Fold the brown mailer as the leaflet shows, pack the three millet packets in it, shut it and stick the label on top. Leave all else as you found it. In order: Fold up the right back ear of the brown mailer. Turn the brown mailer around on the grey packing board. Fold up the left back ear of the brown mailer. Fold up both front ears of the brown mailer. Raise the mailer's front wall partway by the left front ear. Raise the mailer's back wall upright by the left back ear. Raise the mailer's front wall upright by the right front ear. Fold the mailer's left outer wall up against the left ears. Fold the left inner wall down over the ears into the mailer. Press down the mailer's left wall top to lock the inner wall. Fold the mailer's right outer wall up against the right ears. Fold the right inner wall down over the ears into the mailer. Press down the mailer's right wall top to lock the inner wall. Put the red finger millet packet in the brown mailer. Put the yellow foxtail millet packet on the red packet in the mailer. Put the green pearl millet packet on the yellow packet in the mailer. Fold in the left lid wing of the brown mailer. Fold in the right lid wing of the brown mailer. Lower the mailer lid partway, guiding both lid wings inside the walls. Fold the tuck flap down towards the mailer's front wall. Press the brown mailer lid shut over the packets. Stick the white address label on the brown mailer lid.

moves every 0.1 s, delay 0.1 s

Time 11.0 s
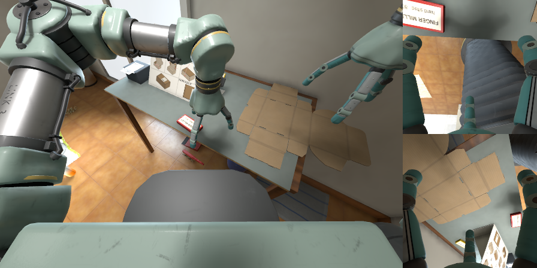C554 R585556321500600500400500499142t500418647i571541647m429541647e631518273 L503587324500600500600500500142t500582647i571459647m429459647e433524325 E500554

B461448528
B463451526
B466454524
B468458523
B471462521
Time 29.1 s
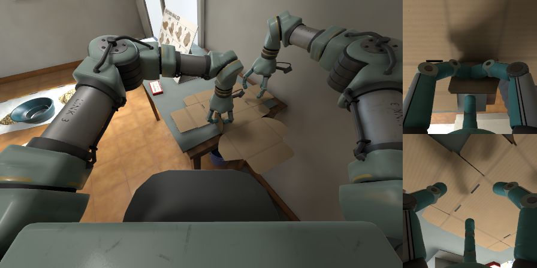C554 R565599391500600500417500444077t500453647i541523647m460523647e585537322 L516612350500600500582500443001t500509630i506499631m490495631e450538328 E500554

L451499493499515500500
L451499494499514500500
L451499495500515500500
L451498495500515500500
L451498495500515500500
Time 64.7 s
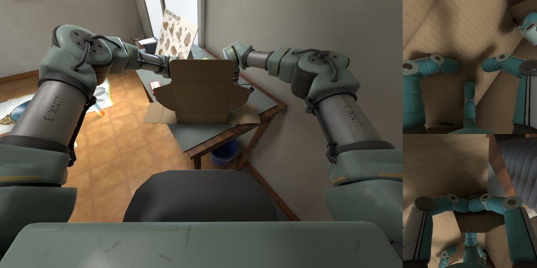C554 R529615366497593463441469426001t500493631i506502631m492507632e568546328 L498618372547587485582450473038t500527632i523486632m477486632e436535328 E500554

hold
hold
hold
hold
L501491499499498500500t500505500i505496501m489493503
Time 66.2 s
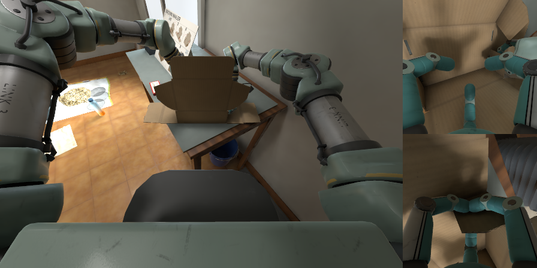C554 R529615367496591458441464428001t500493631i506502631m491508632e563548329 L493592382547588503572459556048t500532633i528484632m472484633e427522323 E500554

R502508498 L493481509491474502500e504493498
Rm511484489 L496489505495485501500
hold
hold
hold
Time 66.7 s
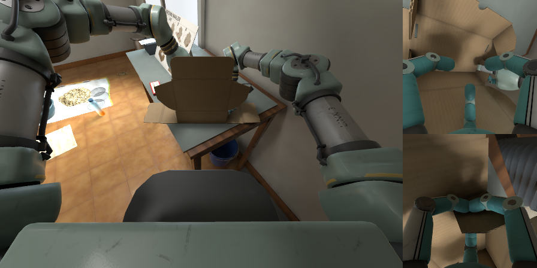C554 R529616367496591458441464428001t500493631i506502631m491508632e562548330 L490586385544589507553468579048t500532632i528484632m472484633e427519322 E500554

Rm514489489
hold
L501499499
hold
L502499500
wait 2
L501500500
hold
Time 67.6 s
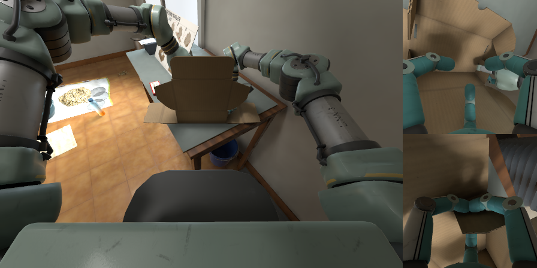C554 R529616367496591458441464428001t500493631i506502631m492508632e562548329 L491586385544589507553468579048t500532632i528484632m472484633e428519322 E500554

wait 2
R501507495 L500499498
R501507493 L500499496 B502500500
R501507490 L500499493500499500500 B506500499
R501507488 L500499490 B509500499
R501507486499499499500 L499500488 B510501499
R502507484 L499499485 B512501499
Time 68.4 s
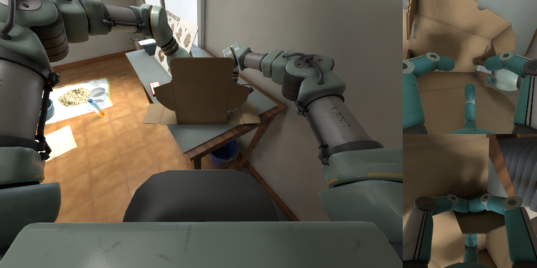C554 R529616365496591458441464428001t500493631i506502631m492508632e565548329 L491586384544589508552468579048t500532632i528484632m472484633e426518322 E500554

R501506481 L499499482 B514501498
R501506480 L499499482 B515501498
R501506480 L500500481 B515501499
R501506480 L500499481 B515501499
R501506481500499500500m512487489 L500499481500499500500 B514500499
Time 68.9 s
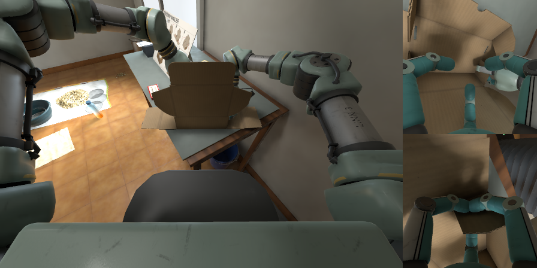C554 R529616358497591458441464428001t500493631i506502631m492509632e572546328 L490586377544589508552468579048t500532632i528484632m472484633e421514319 E500554

R501506482 L499499483 B513500498
R501506484 L499499484 B511501499
R502506486 L500499486 B509501499
R501506488 L499499490 B506500499
R501506491 L500498493 B504500499
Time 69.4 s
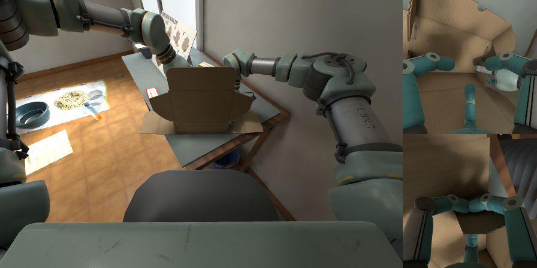C554 R529616352496591458442464427001t500493631i506502631m492509632e578546326 L490586370544589508551468580048t500532632i528484632m472484633e418511316 E500554

Rm512486490
hold
hold
R500499499500500500500 L497504509502500500500
L493511521503500499500
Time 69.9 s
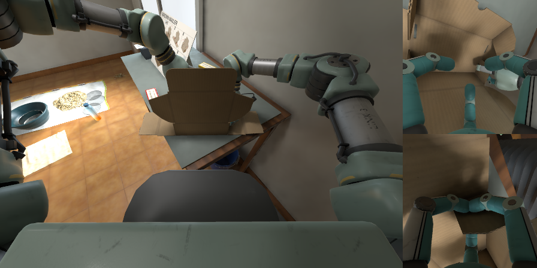C554 R529616350496591458442464427001t500493631i506502631m492509632e579546326 L489586368544589508551468580048t500532632i528484632m472484633e417510315 E500554

L488518535505500499500
L485523543506500498500
Rm512487489 L483526548507500498500
R501500498 L483528546507500498500
L486525531506499499500
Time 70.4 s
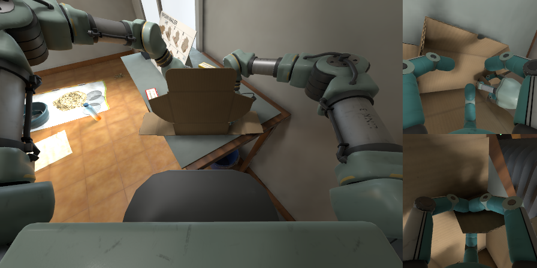C554 R528616350496591458442464427001t500493631i506502631m492508632e579546326 L485594383546588514551461577048t500532632i528484632m472484633e417521320 E500554

L490520513
L495511494501499500500
L498504482497500500500
L500497478493500500500
L501493478490500500500
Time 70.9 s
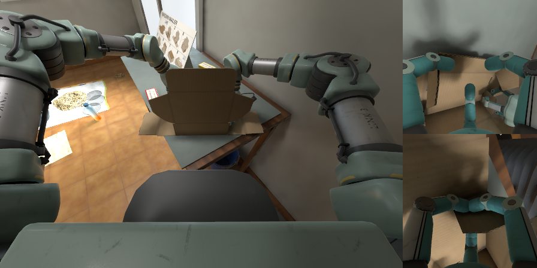C554 R529616350496591458442464427001t500493631i506502631m492508632e579546326 L481602388547587517550458576048t500532632i528484632m472484633e416528322 E500554

L501491479488500500500
L501491478488502500500
L501493473493512501500
L501496467499525501500i499497501
L499499461507537501500e491499496
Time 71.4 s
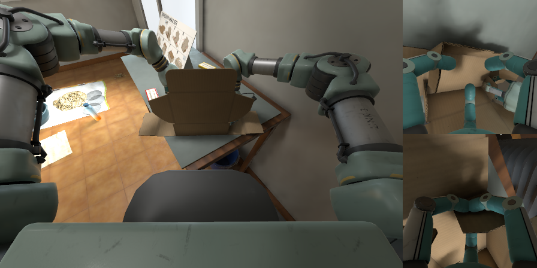C554 R529616350496591458442464427001t500493631i506502631m492508632e579546326 L481599379546589503553470579047t500532632i528486632m472484633e416525321 E500554

L497502457512545500500i499496501e486499494
L494505455516548499500
L492508457518546499500i499495502
L492509467521537499500
L494509478521527499500i499495502
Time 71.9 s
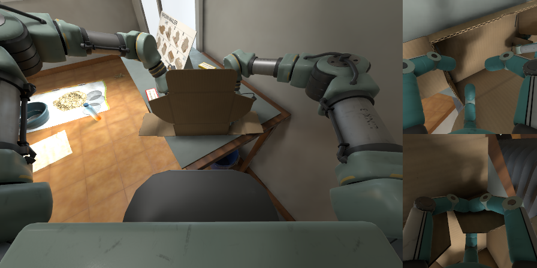C554 R529616350496591458442464427001t500493631i506502631m492508632e579546326 L479599362543590491588461528048t500532632i528485632m472484633e408524317 E500554

L497508488516516499500
L500507494
L501506497i499498501
hold
Li499498501
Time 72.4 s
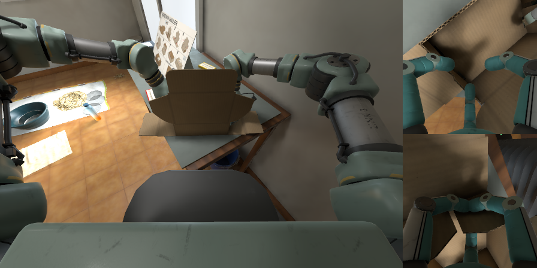C554 R529616351496591458442464427001t500493631i506502631m492508632e579546326 L477602358542591500591458497048t500532632i527483633m472485633e403523314 E500554

L501504498
hold
Li500498501m500499500
Rt500505497i494497495m506493495
Rt500500501i499500500m501500500
Rt500498500i501501500m499501500
Rt500497500i502501500m497501500 Lm500499501
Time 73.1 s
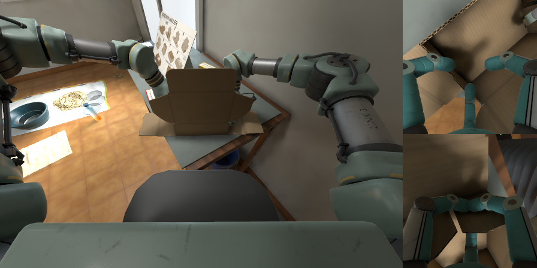C554 R529616351496591458442464427002t500492632i507502632m492509632e579546326 L477602358542591500591458497047t500532632i527484632m473485632e403523314 E500554

Rt500496499i503502500m496502500 Li500499502
Rt500492500i508505500m492503500
Rt500491500i510508500m492502500 Lm500498501
Rt500493501i508506501m494500500
hold
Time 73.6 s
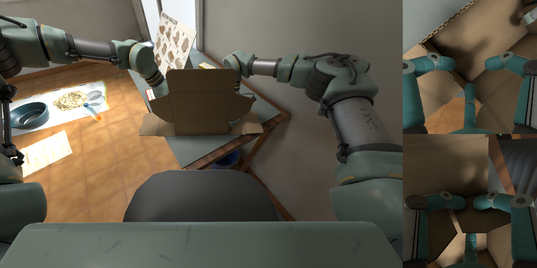C554 R529616350496591458442464427020t500482632i515508631m484511632e579546326 L477602357542591500591458497047t500532632i527484633m473485632e403523314 E500554

hold
Rt500499500 Li500498501
hold
R500492503t500492500i506504500m493504500
R501481511t500491500i507505500 Lm499498501
R505468519502495502500t500493500
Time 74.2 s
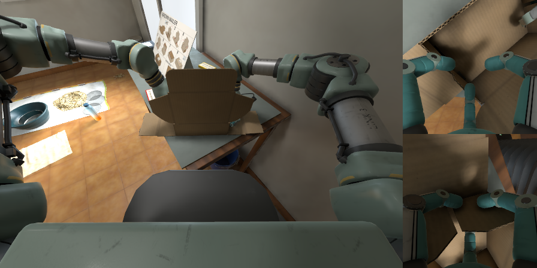C554 R529616351496591458442464427028t500478633i519510632m481511632e579546326 L477602357542591500591458497047t500532632i527484633m473484632e403523314 E500554

R511458524506486506500
R518458522511475510500
R525466516515466513500
R529477510516462515500
R530484506517460516500
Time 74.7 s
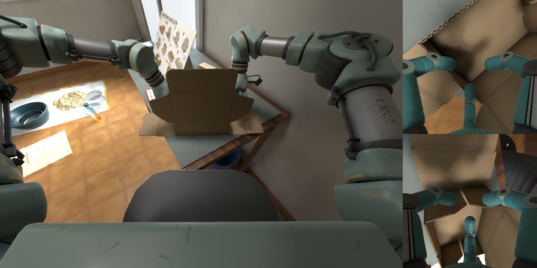C554 R534601360496594467465468412042t500471633i525515632m475514632e580535324 L477602357542591499591458497047t500532632i527484633m473484632e403523314 E500554

R531489504517459517500
R533492502518459517500
R539500500517461516500
R546511497515465514500 Li501498501
R549526495511473510500
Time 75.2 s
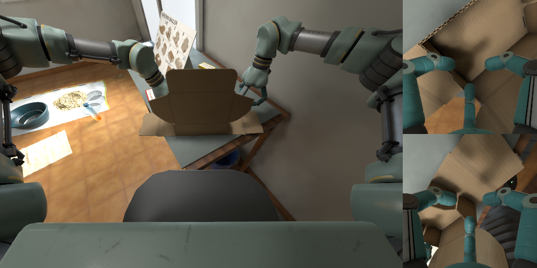C554 R547597362486598487527491404042t500471633i525515632m475515632e600533315 L477602357542591499591458497047t500532632i527484633m473484632e403523314 E500554

R548540492507484506500
R538546492
R523542494 Lm498498501
R509530497 Li500498501
R502516498 Lm498498501
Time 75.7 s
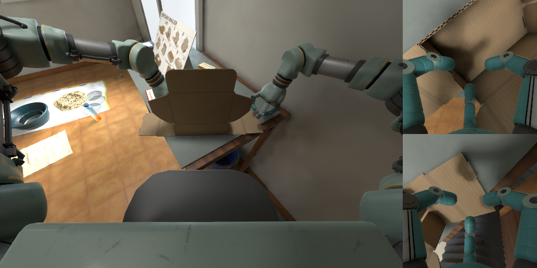C554 R565612360479598493550505414042t500471633i525515632m475515632e615544306 L477602357542591499591458497047t500532632i528484633m473484632e402523315 E500554

Lm498498502
hold
hold
hold
R498506501499499500500
R496513503
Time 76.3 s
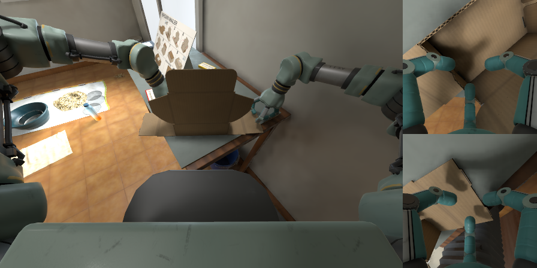C554 R566617360479598493550505414042t500471633i525515632m475515632e615546305 L477602357542591499591458497047t500532632i527484633m473484633e402523315 E500554

R492513502
R488507501
R486501499 Li500498502m498497502
R486499498
R489496498i500499501
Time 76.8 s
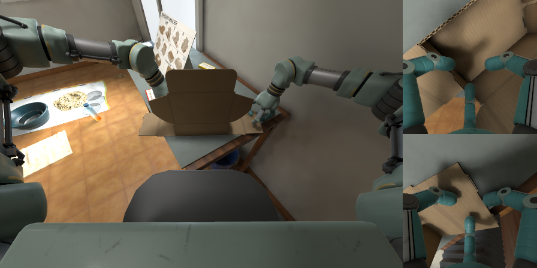C554 R563620361479598492551504414042t500471633i525515632m475515632e613548308 L477602357542591499591458497047t500532632i528484633m473484633e402523315 E500554

R492492499500499500500
R493486499
R493481499i495496499
R490475498i493496498
R486471498i491495497 Li500498500
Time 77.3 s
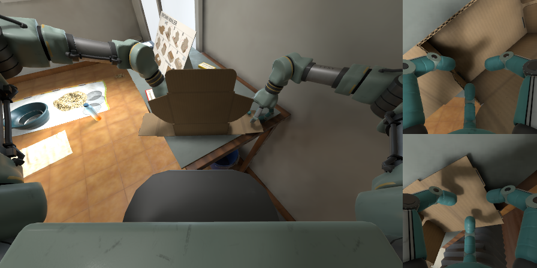C554 R560617361480598492551504414046t500471633i530518635m475515632e611546308 L477602358542591499591458497047t500532632i527484633m473484633e402523314 E500554

R479469498i490494496 Lm498498501
R472469498i488493495
R464474498i487492495
R459480498i492495497
R460489498i501501501
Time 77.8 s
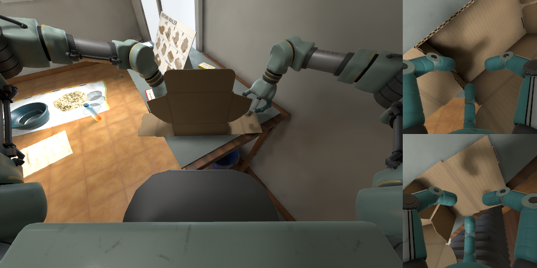C554 R552606361480598492551504414039t500471633i522512631m475515632e608540311 L477602357542591499591458497047t500532632i527484633m472484633e402523315 E500554

R464494497i504503502
R484493498500500501500 Li501499501
R510489499500500502500i503502501
R541486501500501503500
R563488501500501504500 Li500498501
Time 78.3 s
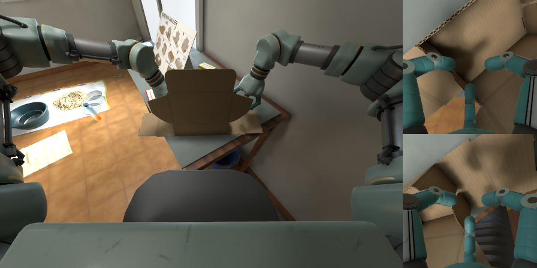C554 R542602360479598492551504414041t500471633i524514633m475515632e603538314 L477602357542591499591458497047t500532632i527485632m472484633e403523314 E500554

R574495502500501504500 Lm499498501
R574505501500500505500
R561519501500500505500
R544530500500500505500 Li500498501
R524526500
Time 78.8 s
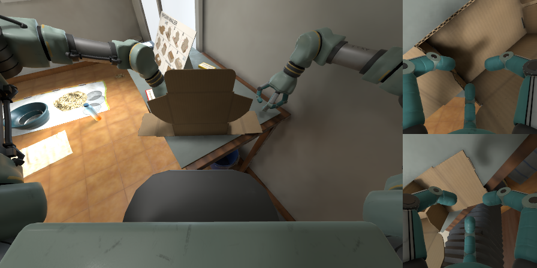C554 R570601361472596492550508414042t500471633i525514633m475515632e617540303 L477602358542591499591458497048t500532632i528484633m472484633e402523315 E500554

R510514500500500502500
hold
hold
hold
Lm500498501
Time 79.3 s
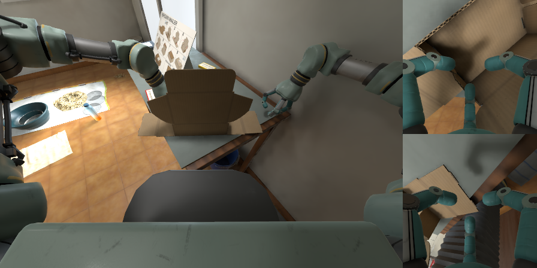C554 R576608361469595492550509414042t500471633i525514633m475515632e620545301 L477602357542591499591458497048t500532632i528484633m472484633e402523315 E500554

hold
hold
R498498499
Li499498501
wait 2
R491506491500510499500
R482514482500519499500
R476519475500526499500
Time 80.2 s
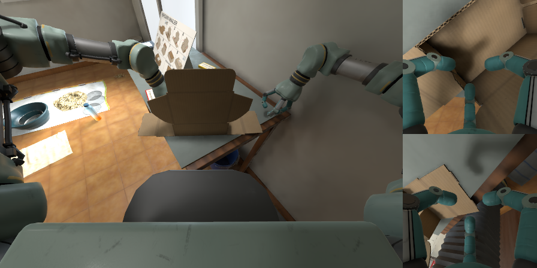C554 R575609361469595493548509413042t500471633i525514633m475515632e620545300 L477602357542591499591458497047t500532632i527484633m473484633e402523315 E500554

R475520475500527499500
R481521482500520499500 Li500497501
R487521491
R489515497e496506506
R487508499e494502508
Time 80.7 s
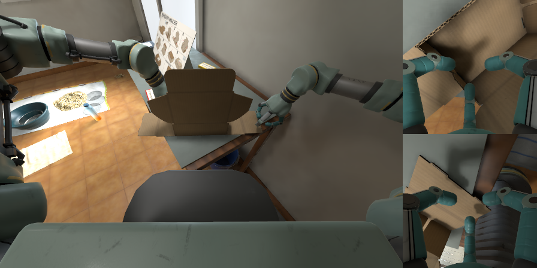C554 R567618353470596503518509402042t500471633i525514633m475515632e625550295 L477602358542591499591458497047t500532632i527484633m473484633e402523315 E500554

R486501499
R487498499 Li501498500
R491495499
R493491499500501500500
R494485499i497499499 Lm499498500
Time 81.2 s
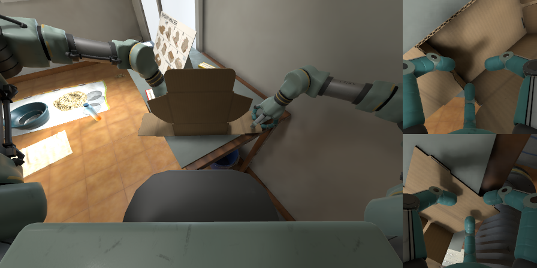C554 R562620353471596503518508402043t500471633i527515633m475515632e623550297 L477602358542591499591458497047t500532632i527484632m473484633e402523315 E500554

R493480499499502501500 Li501499501
R490474499496502502500i494499498
R485470500493503503500i493499498 Lm499499501
R479468501490506504500i492498497
R472468502489510505500i491498497
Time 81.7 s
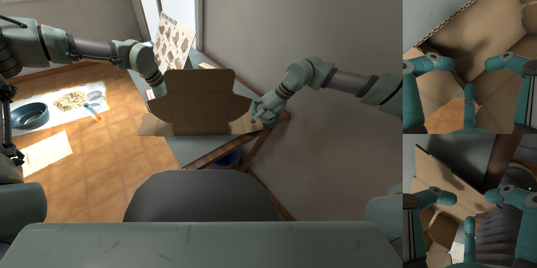C554 R560612353469595500515505401045t500471633i530515634m475515632e622547299 L477602358542591499591458497048t500532632i528484632m473484632e402523315 E500554

R465473502488513505500i489498497
R459480502488513506500 Li500499501
R458489501491510505500i493499500 Li500499502
R464494499496505503500i496499500
R483493498501499500500i493499499 Li500498502m499498502
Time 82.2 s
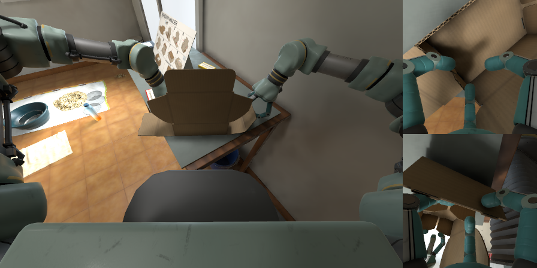C554 R546601354462592491499490401041t500471633i525514632m475515632e615544306 L477602358542591499591458497047t500532632i528485632m472484632e402523315 E500554

R507489499505493498500
R534487505509483497500i488499498
R555488511512475496500
R567497516513470497500i494499498 Li499497501
R570508517512470497500i498500498
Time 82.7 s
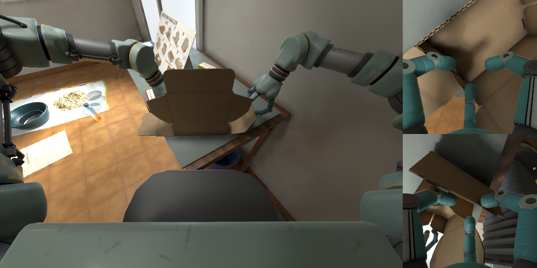C554 R552598355466594492515497401038t500471633i520514632m475515632e616541305 L477602358542591499591458497047t500532632i528485633m472484633e403523315 E500554

R558523515509474499500i505501500 Lm499498501
R543532512506480501500i507501501
R523527506503487501500i506501502 Li500497500
R510515503
hold
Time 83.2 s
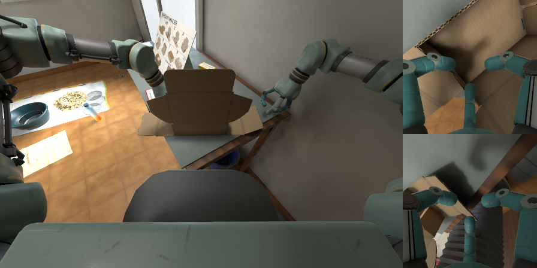C554 R574607361469595492548509413040t500471633i523514632m475515632e619544301 L477602358542591499591458497047t500532632i527484633m472484633e402523315 E500554

Ri501500500
Li501498501
hold
R499498499
R498509498
R497528496500501500500
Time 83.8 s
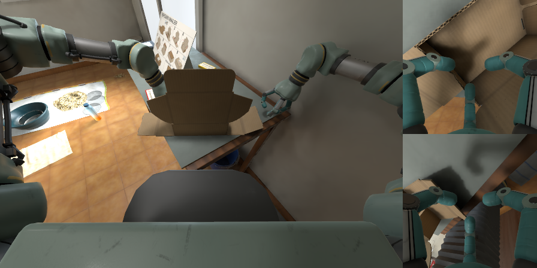C554 R575608362469595492550509414042t500471633i525515632m475515632e620545301 L477602357542591499591458497047t500532632i527484633m473484633e402523315 E500554

R495536495 Lm500498501
R491526496
R487507497e495503505
R485494499e494496506 Li501499501m499498501
R485487499e494493506
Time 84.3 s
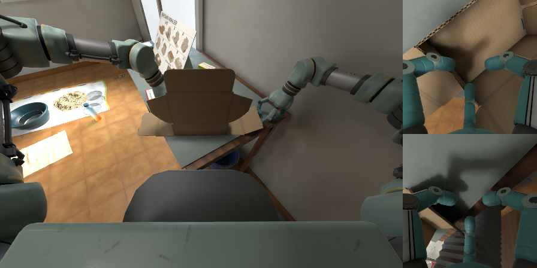C554 R573618360469595492549509413042t500471633i525515632m475515632e619550301 L477602357542591499591458497047t500532632i527484633m473484633e402523315 E500554

R484485499e494491505
R482484499e492493508
R481486499
R480486499
R479489498m499499501 Li500498501
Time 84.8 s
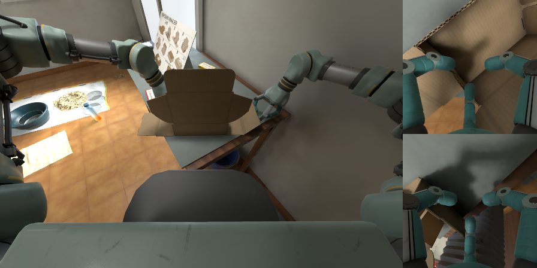C554 R567613360469595492549509414041t500471633i525515632m476515632e617546303 L477602357542591499591458497047t500532632i528485633m473484633e402523315 E500554

R475492498
R469497499
R465505499m499499500
R464514498 Li499498500
R468520498
